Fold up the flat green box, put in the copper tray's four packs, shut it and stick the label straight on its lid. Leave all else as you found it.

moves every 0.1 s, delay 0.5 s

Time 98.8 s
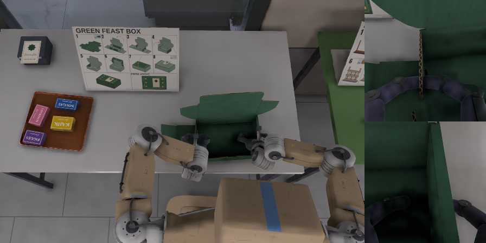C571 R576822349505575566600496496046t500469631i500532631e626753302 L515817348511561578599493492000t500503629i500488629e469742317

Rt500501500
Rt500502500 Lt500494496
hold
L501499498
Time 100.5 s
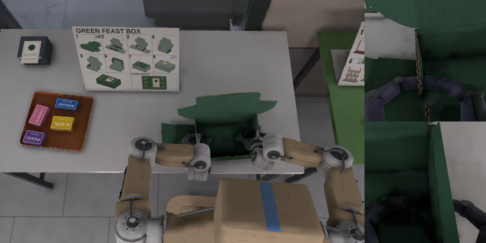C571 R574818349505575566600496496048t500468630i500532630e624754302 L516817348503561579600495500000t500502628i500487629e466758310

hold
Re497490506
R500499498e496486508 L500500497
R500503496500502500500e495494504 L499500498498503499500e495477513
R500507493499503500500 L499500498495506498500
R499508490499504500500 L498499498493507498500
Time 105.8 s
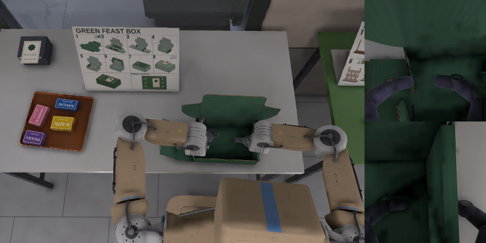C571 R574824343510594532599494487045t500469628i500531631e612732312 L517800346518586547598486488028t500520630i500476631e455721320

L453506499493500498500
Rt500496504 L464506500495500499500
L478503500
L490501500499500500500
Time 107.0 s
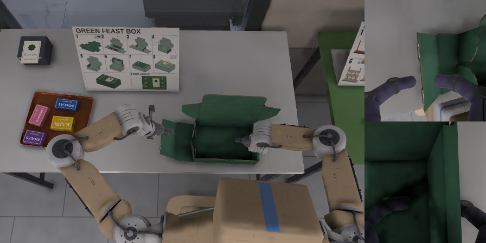C571 R573824343510594532599494487044t500471628i500531631e612732312 L479797343525595519597476491024t500520630i500480631e418718301

L508529498500500502500e511513509
L514525498501499503500e517512513
L520519499501499504500e521509516
L523512498501499504500
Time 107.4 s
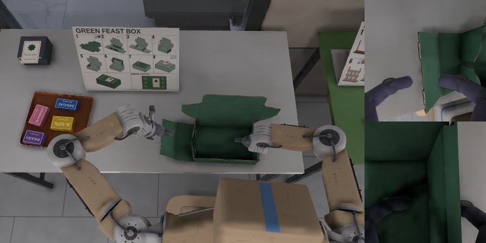C571 R573824343510594532599494487044t500471628i500531631e612732312 L479801343525595519597476491038t500528630i500473631e418720302

L524505498501499504500
L523493498500499504500
L522483499
Rt500496504 L523477498
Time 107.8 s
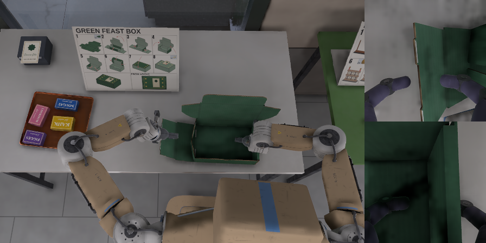C571 R573824343510594532599494487044t500471628i500531631e612732312 L484812343521596519598480491040t500529630i500472631e424725307

L524476498i500501500
L526476498500501498500
L525479498500501496500
L522483498500501495500
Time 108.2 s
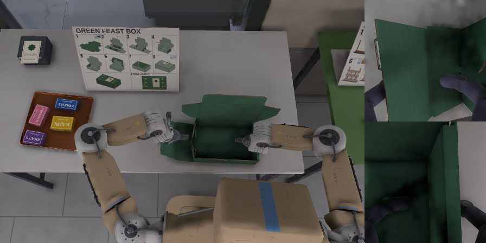C571 R573824343510594532599494487044t500471628i500531631e612732312 L493810342516597519599485492041t500529630i500471631e434724313

L517487498500501496500
L509492499i500502500
L503496499500500499500
hold
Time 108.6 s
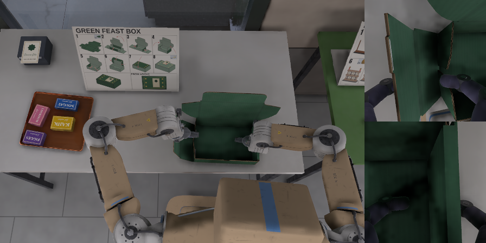C571 R573824343510594532599494487044t500471628i500531631e612732312 L503801342519596519598482492041t500529630i500471631e440720316

Li500501499
L499498499500500499500
L491494499500501495500
L481489499499502490500
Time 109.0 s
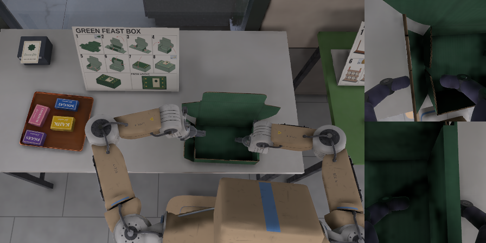C571 R573824343510594532599494487044t500471628i500531631e612732312 L508798342523595519597478491040t500529630i500472631e442719316

L470483499499504485500
L462481499499505481500
L458484498499505477500i500499500
L457492498498505474500
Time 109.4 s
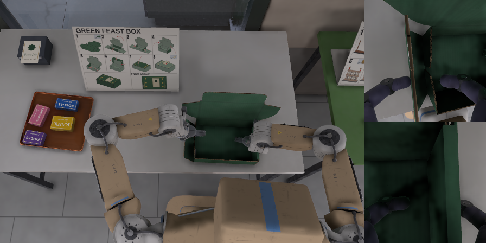C571 R573824343510594532599494487044t500470628i500531631e612732312 L506797342526595519596475491039t500529630i500473630e438719315

L459511499498506472500
L466531500499506473500
L481545500500504479500
L498547498500502486500
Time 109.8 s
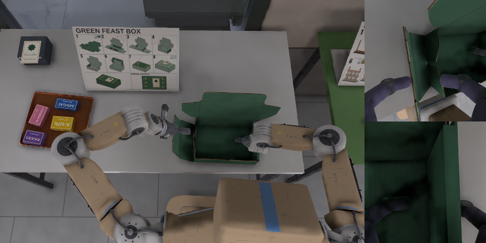C571 R573824343510594532599494487044t500471628i500531631e612732312 L492790341551585515586451486039t500529630i500473630e414722298

L518537497500501493500
L532522496
L541508497
L541498497501499501500
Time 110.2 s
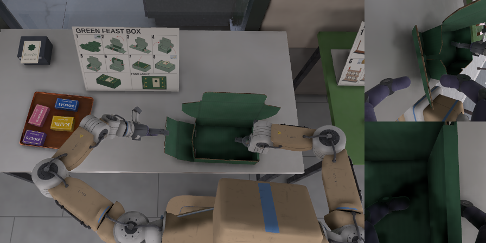C571 R573824343510594532599494487044t500471628i500531631e612732312 L478800341579560508561423481040t500529630i500472630e406731286

L538493497502499503500e509500511
L534490498502499505500
L531489498502498508500
L529489498502497510500
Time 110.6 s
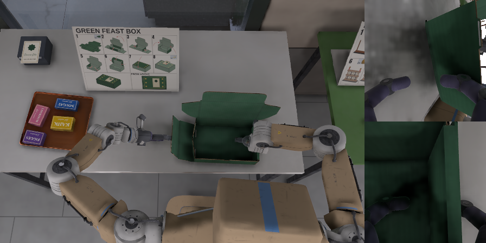C571 R573824343510594532599494487044t500471628i500531631e612732312 L489812341583555507555419481040t500528630i500472630e412740290

L528490498503497511500
L526491498503497511500
L524493498503498510500
L523498497504498509500t500504502
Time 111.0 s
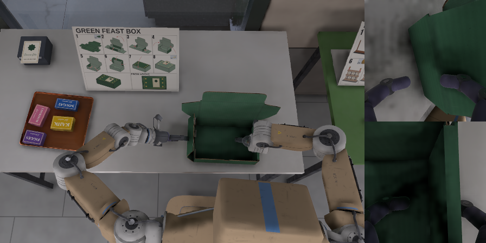C571 R573824343510594532599494487044t500471628i500531631e612732312 L504809340579560510561423480040t500528630i500472630e415739295

Rt500495504 L517504498506498508500t500506504
L508508499507498508500t500506504
L502510500508497509500t500504504
L502510500509496510500
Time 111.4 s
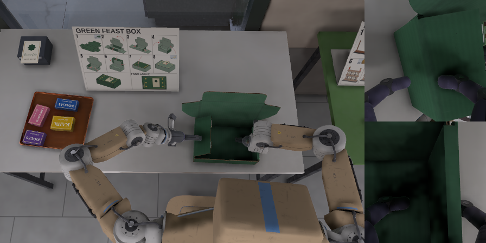C571 R573824343510594532599494487044t500471628i500531631e612732312 L513805340569571516572434479036t500524627i500472630e421737301

L502509501509496510500
L502506501507496509500t500499501
L501504501t500498499i500505498
hold
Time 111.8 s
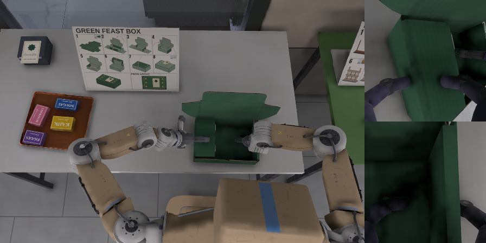C571 R573824343510594532599494487044t500470628i500531631e612732312 L517808340560576526580445476042t500531630i500472630e426738304

Li500505499
Lt500497499
Lt500496498
L501501500502499503500
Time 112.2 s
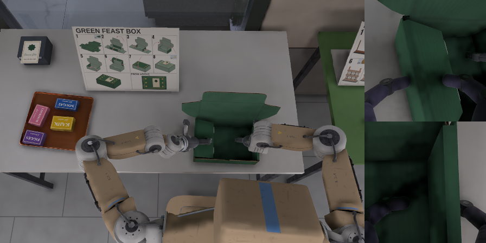C571 R573824343510594532599494487044t500470628i500531631e612732312 L518810341550579536587457476044t500532632i500472630e430739307

L501503501505497506500
L501506502507495508500
L501508503508494509500t500496499i500505500
L500508504509493510500
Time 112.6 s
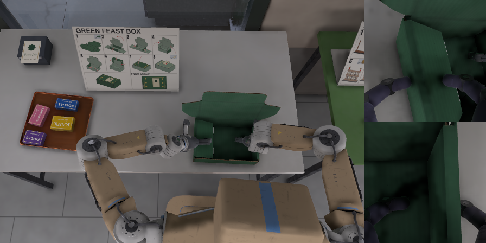C571 R573824343510594532599494487044t500471628i500531631e612732312 L518811341549579536587457476042t500532631i500473629e430740307

L500508504509493511500t500497500
L500508504509493511500t500496500i500505500
L500507503509493510500t500496499i500505499
L499506503508494509500t500495499i500506499
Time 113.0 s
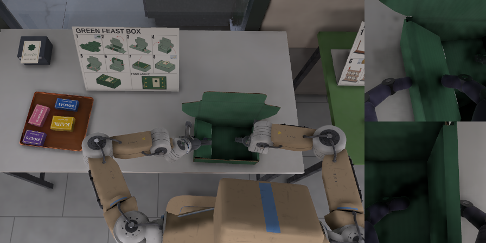C571 R573824343510594532599494487044t500471628i500531631e612732312 L517813342539580546592468478038t500530629i500475629e436741310

L498505502505495507500t500495499i500507498
L497504502503495505500t500495499i500507498
L497503501503496504500t500495499i500507498
L497502501502497504500t500494499i500507498
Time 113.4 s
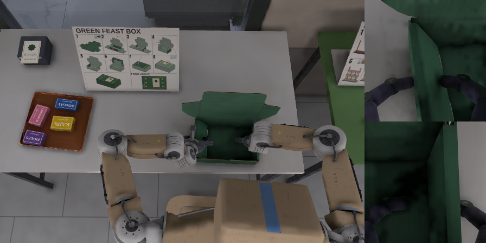C571 R573824343510594532599494487044t500470628i500531631e612732312 L516816345522578559597484484031t500527629i500479629e447745313

L497503501501497504500t500494499i500508498
L497503501501497504500t500493499i500508498
L496502501501497503500i500509498
L496502501501498503500t500492498i500510497e511501501
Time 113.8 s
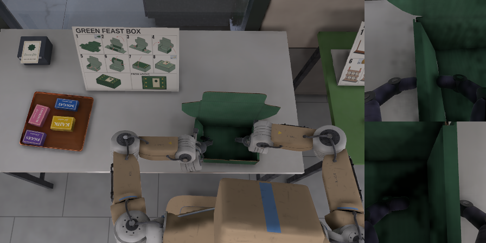C571 R573824343510594532599494487044t500470628i500531631e612732312 L515817346513575565599492490022t500522628i500484627e454749313

L496502501500498503500i500510496e513497502
L500502500t500491497i500511495e519486507
L499502500500498503500e526470514
L497501501500498504500t500491497i500513494e526468513
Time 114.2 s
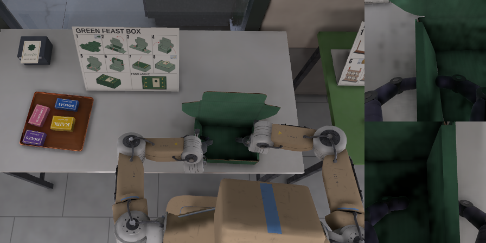C571 R574824343510594532599494487045t500470628i500531631e612732312 L515818346508575566600496493020t500522629i500485628e459752313

Rt500497503 L496500501500497504500e519480508
Lt500490496i500515492e511491503
L496500501500498502500
Lt500489496i500516491e507494501
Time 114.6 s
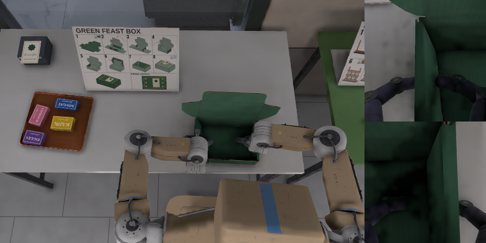C571 R573824343510594532599494487045t500470628i500531631e612732312 L515817346505574567600498495020t500521628i500485628e466745316

hold
Rt500498504 Lt500488495i500517489e504494501
L497500500
Lt500486494i500518488
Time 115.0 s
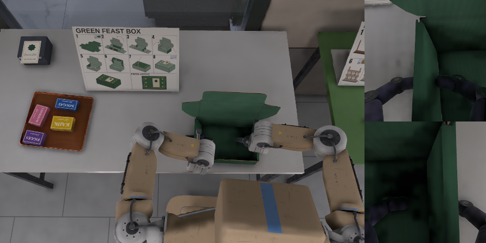C571 R573824343510594532599494487045t500470628i500531631e612732312 L515817346501575567600501497019t500521629i500485629e472740318

hold
Li500519487
Lt500485494i500520486
L497499500
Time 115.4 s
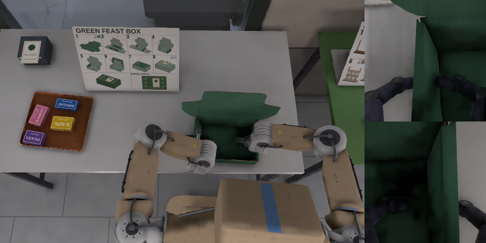C571 R573824343510594532599494487045t500470628i500531631e612732312 L514817346501575567600501497019t500521629i500486629e473737319

Lt500485493i500521485e503495501
hold
hold
hold
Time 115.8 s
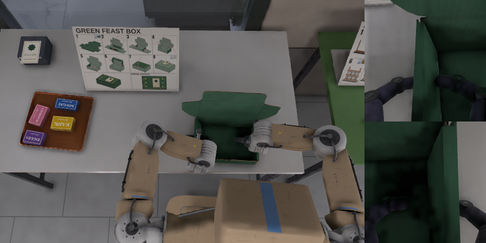C571 R573824343510594532599494487045t500470629i500531631e612732312 L514817346501575567600501497019t500521629i500486629e473737319

L498499500
Lt500483493i500523484
L499498499
L499497499e505494500
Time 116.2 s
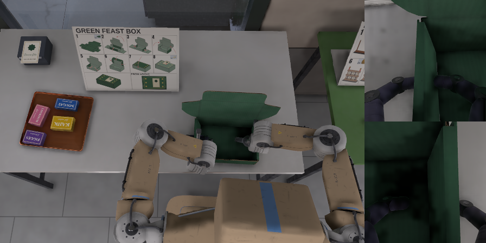C571 R573824343510594532599494487044t500470629i500531631e612732312 L514817346501575567600501497016t500519629i500487629e474736319

Lt500486494i500523483
Li500522484
Lt500487494i500523483
hold
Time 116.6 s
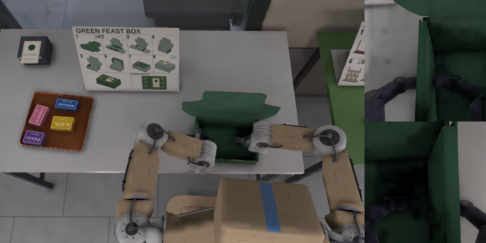C571 R573824343510594532599494487044t500471628i500531631e612732312 L513817346500575567600502498008t500514628i500490628e474736319

Lt500488494i500522483
Rt500496503 Lt500492496i500518487
Lt500494497i500515489e502495501
L502500499499500500500t500496498i500513491e503492502
L502502499498500500500t500497499i500512492e502492502
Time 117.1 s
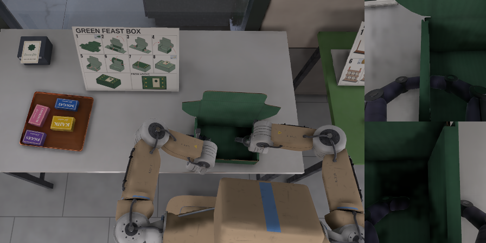C571 R573824343510594532599494487044t500471629i500531631e612732312 L513817346500574567600502498004t500512629i500491629e475734319

L501503499497500500500t500498499i500511493
L502504499497500500500t500498500i500510494
L502505499497500500500t500498500i500509495
L502505498i500508495
Rt500497504 L502505498t500498500i500508496
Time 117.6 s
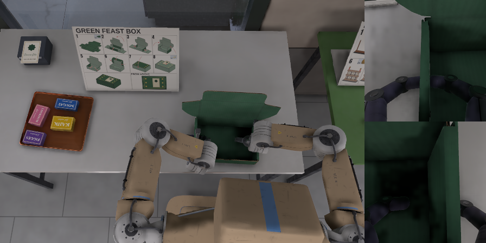C571 R573824343510594532599494487045t500470628i500531631e612732312 L513817347500575566600503497004t500512629i500491629e476732319

L502505498499500500500
L502504498i500507497
L502503498
hold
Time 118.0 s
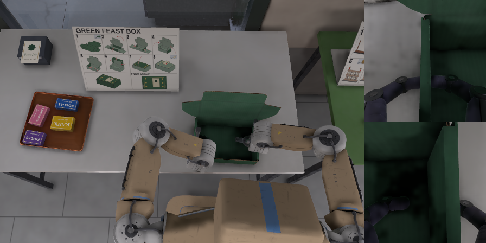C571 R573824343510594532599494487045t500470628i500531631e612732312 L513818347500577564600503497005t500513630i500491628e475731320

L502502498
hold
hold
R500501499
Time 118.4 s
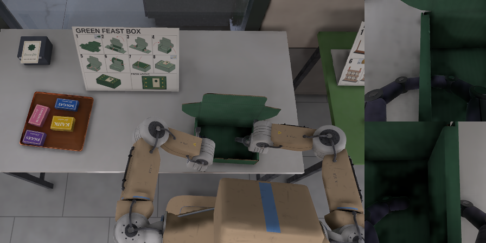C571 R573824343510594532599494487044t500471628i500531631e612732312 L513820347500578563600503497005t500513630i500491628e475732320

R499496500500500498500
R499491500504498499500
R501487499508495499500t500497501
R504484498511496499500t500500499
R504483498513497501500
R503484499511498502500e505492500
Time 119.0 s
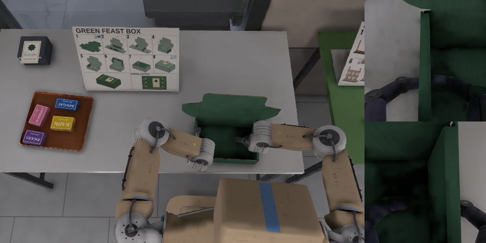C571 R573824343510594532599494487044t500470630i500531631e611731312 L513820347500578563600503497005t500513630i500491628e475732320

R503487499508499501500t500500499e502491501
R501492499505499501500e500494500
hold
hold
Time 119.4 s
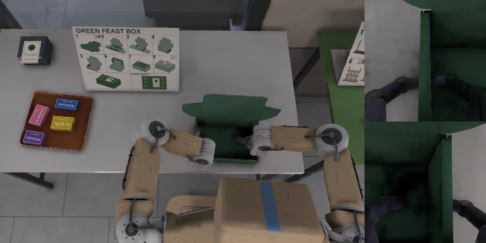C571 R574819343509590543599494491047t500467631i500531631e614729313 L514820347500578563600502497005t500513630i500491628e475732320

Lt500498499i500506498
hold
hold
hold
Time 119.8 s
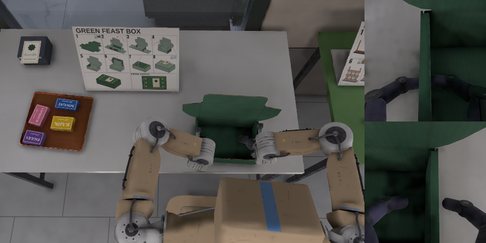C571 R575815343506585553600498493047t500468630i500531631e614726313 L514820347500578563600502497005t500513630i500491628e475732320

R501499498
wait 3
Rt500499502i500502502
Rt500491509i500511510
Rt500476516i500526516
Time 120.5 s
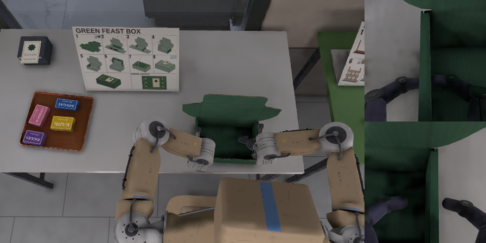C571 R575815343506585553600498493047t500468630i500531631e615726313 L514820347500578563600502497005t500513630i500492628e475732320

Rt500468514i500531514
Rt500473507i500526507
Rt500482500i500518500
Rt500490498i500509499
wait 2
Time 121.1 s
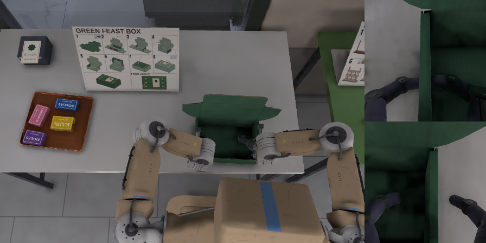C571 R575815343506585553600498493095t500444646i500556646e615726313 L514820347500578563600502497005t500513630i500492628e475732320

Lt500500501i500503501
Lt500511510i500489513
Lt500533518i500463521
Lt500551515i500449518
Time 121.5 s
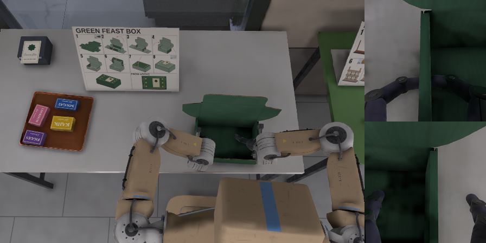C571 R575815343506585553600498493126t500426646i500574647e615726313 L514820347500578563600502497005t500513630i500492628e475732320

L499500498501500500500t500546505i500451506
Lt500533499
Lt500518496i500482496
R500498499 Lt500508497
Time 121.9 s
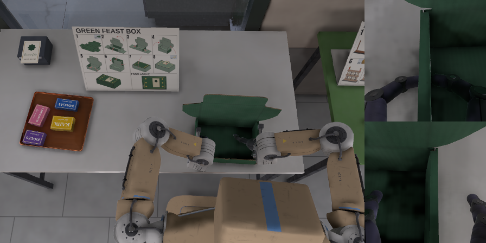C571 R575815343506585553600498493126t500425646i500574647e615726313 L514820347500578563600502497031t500527641i500479642e475732320

Lt500503499
R499496498t500507501i500493500 L500497499t500493501i500507500
R499490496t500513500i500488500e496489501 L501490500502501499500t500485501i500512500
R498480494t500512500i500489500e493475503 L501481500503502497500i500511500
